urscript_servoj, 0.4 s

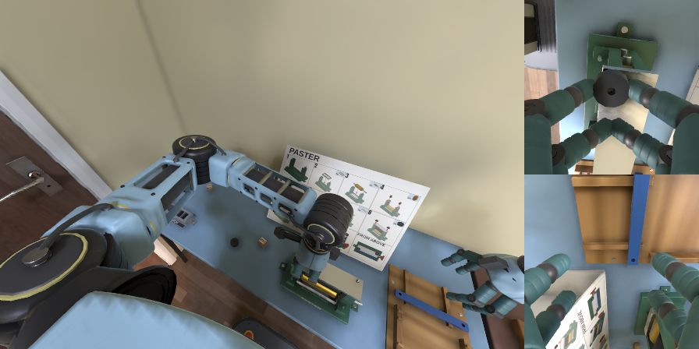R joints 73 74 -81 101 96 -77 -155, 456 -326 141, 0 24 -97, -100 0 0, 66, tips 19 -41 131, 19 41 131, -19 41 131, -19 -41 131. L joints 79 24 -91 121 -102 90 103, 321 14 145, 0 0 -100, 99 11 0, 21, tips 18 18 130, 19 -19 131, -19 -5 126, -19 5 126. Torso joints 714. Base. Camera 126 36 636, 62 34 -71, 48 -88 0
servoj([1.2666, 1.2838, -1.4125, 1.7613, 1.6808, -1.3408, -2.6989]) # right
rq_move(104) # right
set_thumb([0.019, -0.041, 0.131]) # right
set_index([0.019, 0.041, 0.131]) # right
set_middle([-0.019, 0.041, 0.131]) # right
set_ring([-0.019, -0.041, 0.131]) # right
servoj([1.3761, 0.4167, -1.5922, 2.1080, -1.7766, 1.5760, 1.8021]) # left
rq_move(208) # left
set_thumb([0.018, 0.018, 0.130]) # left
set_index([0.019, -0.019, 0.131]) # left
set_middle([-0.019, -0.005, 0.126]) # left
set_ring([-0.019, 0.005, 0.126]) # left
set_torso([0.714])
set_base([0.000, 0.000, 0.0000])

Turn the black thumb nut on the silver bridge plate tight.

servoj([1.2668, 1.2845, -1.4124, 1.7631, 1.6805, -1.3408, -2.6978]) # right
rq_move(103) # right
set_ring([-0.019, -0.042, 0.131]) # right
servoj([1.4457, 0.4381, -1.6588, 2.1834, -1.7469, 1.5225, 0.8154]) # left
rq_move(241) # left
set_thumb([0.018, -0.009, 0.117]) # left
set_index([0.019, 0.021, 0.107]) # left
set_middle([-0.019, 0.019, 0.110]) # left
set_ring([-0.019, -0.018, 0.110]) # left
